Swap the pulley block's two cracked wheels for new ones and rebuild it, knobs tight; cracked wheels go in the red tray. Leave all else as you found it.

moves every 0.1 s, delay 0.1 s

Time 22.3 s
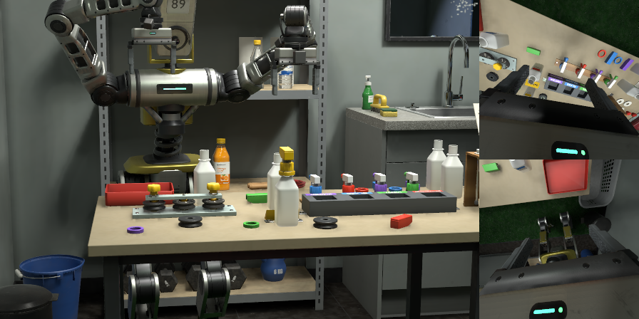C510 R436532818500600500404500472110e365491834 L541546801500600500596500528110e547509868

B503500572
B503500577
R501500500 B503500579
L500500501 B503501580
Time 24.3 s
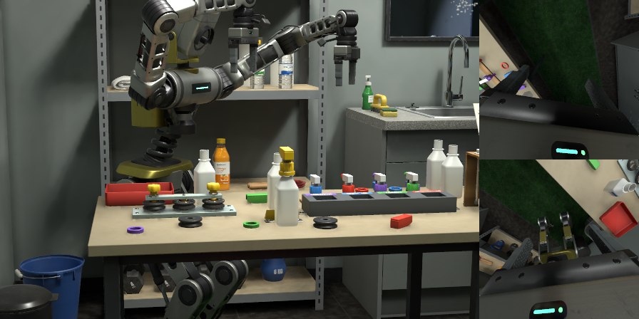C510 R503532838500600500453500412110e444491798 L589546900500600500547500588110e543509954

L502501500 B550501512
B557501514
B562500515
B563501515
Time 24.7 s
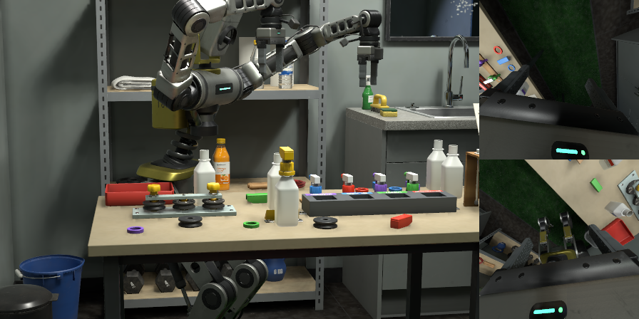C510 R526532830500600500456500410110e465491789 L609546895500600500544500590110e560509948

B560501515
B555501513
B547500511
B536500509
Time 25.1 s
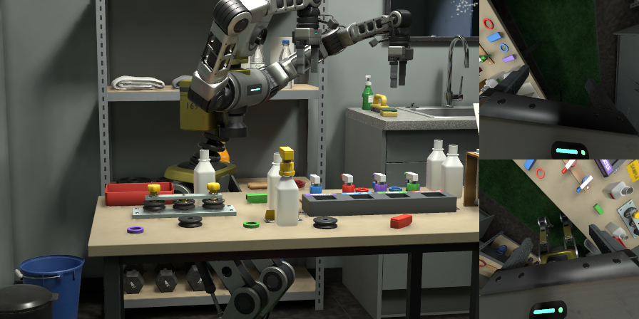C510 R552532821500600500460500408110e494491778 L632546890500600500540500592110e581509941

B524500506
B511500503
B502500497
B499500490
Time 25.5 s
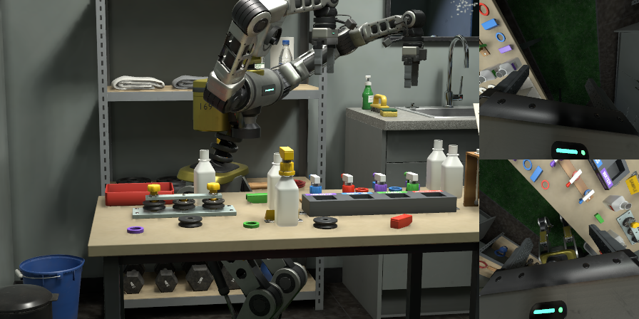C510 R561532819500600500461500408110e506491773 L640546889500600500538500592110e590509938

B501500481
B503500472
R500500499 L501501498 B504500464
R499500499 B505500457
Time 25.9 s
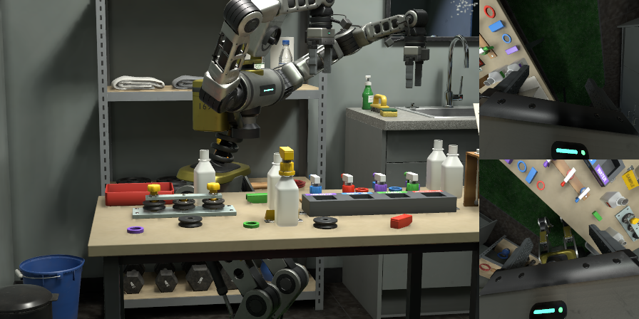C510 R557532814500600500455500411110e501491773 L641546879500600500544500590110e594509933

B505500450
B506500443
B506500437
B507499431
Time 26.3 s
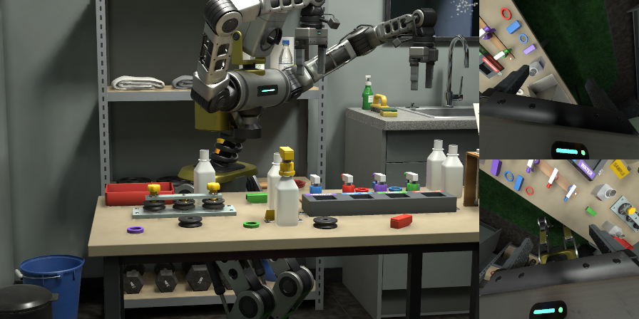C510 R549532804500600500442500419110e488491772 L642546855500600500558500581110e603509917

L499500499 B507499427
R499500499 B507500423
B507500421
B508499419
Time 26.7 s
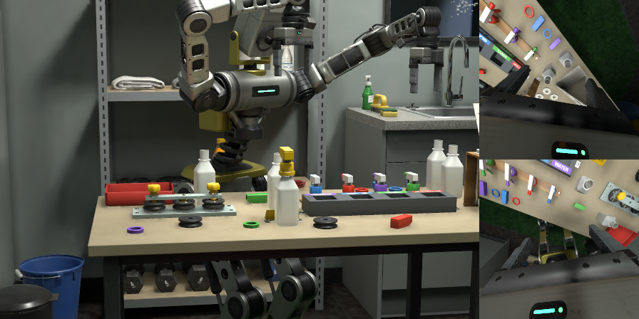C510 R534532792500600500425500434110e468491774 L636546821500600500575500566110e612509890

B508499418
B508499418
B507500419
B507500420
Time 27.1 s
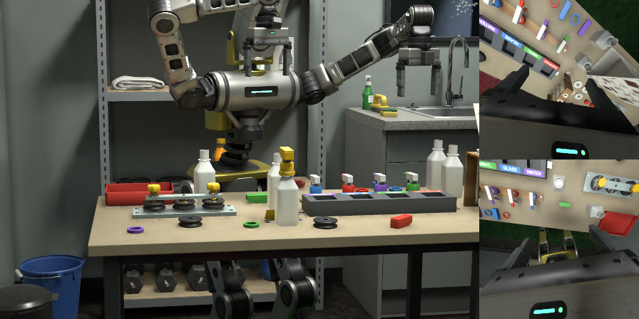C510 R516532784500600500411500455110e447491782 L621546786500600500589500546110e616509859

B507500423
B507499427
B507499431
B506500436
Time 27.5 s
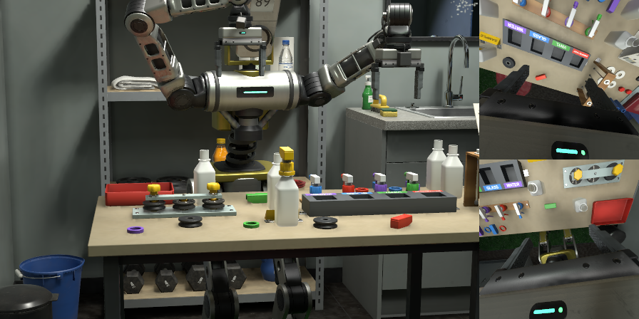C510 R497532780500600500403500476110e430491795 L600546758500600500597500524110e612509830

B505500442
B505500449
L501499500 B505500456
R501500500 L501500500 B504500464
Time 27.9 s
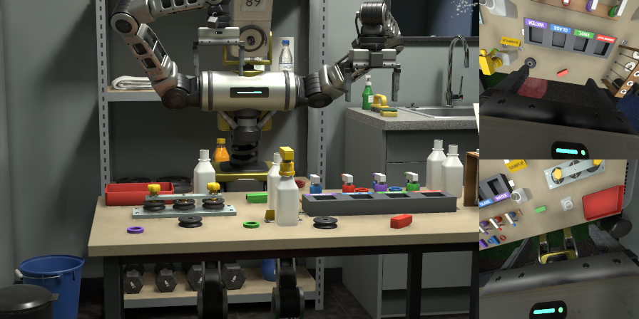C510 R483532780500600500400500493110e419491807 L581546741500600500600500508110e604509809

B502500472
L501500501 B501500480
B501500488
R501500499 L501500500
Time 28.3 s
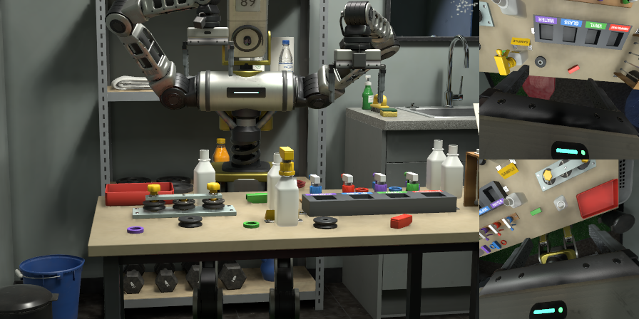C510 R477532781500600500400500501110e414491813 L572546734500600500600500500110e599509799

L501500500
hold
hold
hold
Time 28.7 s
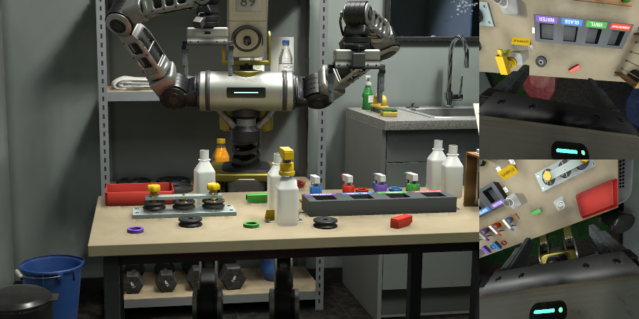C510 R477532781500600500400500501110e414491813 L572546734500600500600500499110e599509798

hold
L490502502500499500460
L479504504500498500460
L467507505500498500460
L458510506500498500476
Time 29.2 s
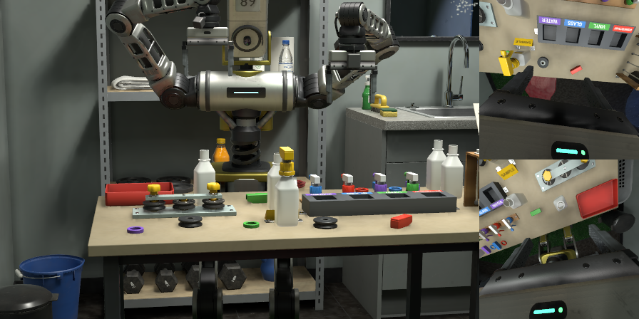C510 R477532781500600500400500501110e414491813 L568547735500600500600500501080e598509798

L452512508500498500500
L449512509500497500500e479494491
L449513509e476494491
L449514508500498500500e475497489
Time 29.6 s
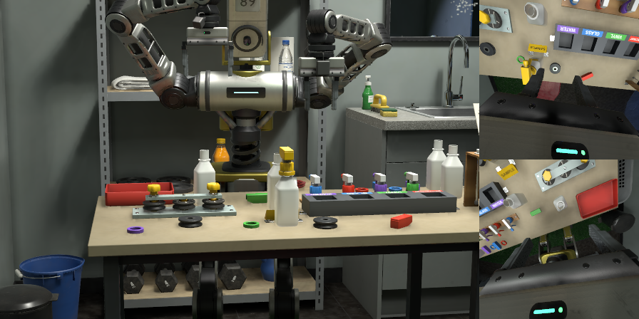C510 R477532781500600500400500501110e414491813 L548551738500600500600500504056e591507794

L450515508500498501500e473499488
L450515508500498501500
L450517508500497500500
L450518508
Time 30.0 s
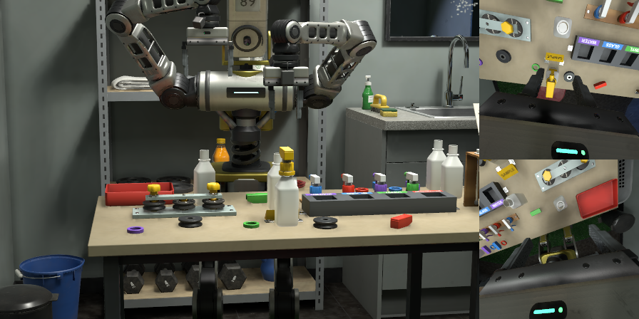C510 R477532781500600500400500501110e414491813 L526558741500600500600500507056e579507789

L451519509500498501500
L452521508500498501500e464505493
L453523507500498500500
L454526507500498500500
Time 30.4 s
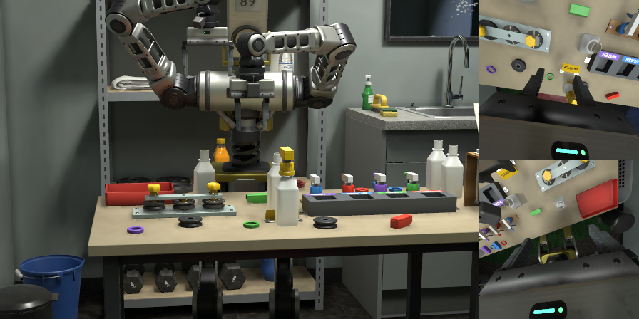C510 R477532781500600500400500501110e414491814 L504566745500600500599500511056e564509785

L458530507500497501500
L464533506
L476532504499498500500
L486528502499498500500
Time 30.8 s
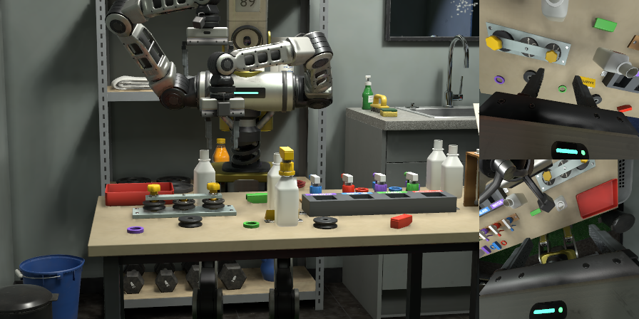C510 R477532781500600500400500501110e414491814 L486579748500600501599500515056e549515782

L495521501
L499514500
L500509500
L500506500
